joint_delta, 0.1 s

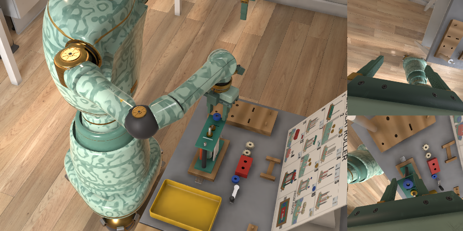R joints 104 30 -84 97 -129 121 -50, 519 -124 157, 0 -1 -100, 97 -24 1, 44. L joints 137 54 -107 101 153 -121 86, 490 296 270, 0 0 -100, 0 -100 0, 110. Torso joints 240. Base. Camera 769 -1088 1280, -25 61 -75, 93 37 -2

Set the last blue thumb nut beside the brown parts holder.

R494512508497489512577500 L499501500499500500499500 B500500500
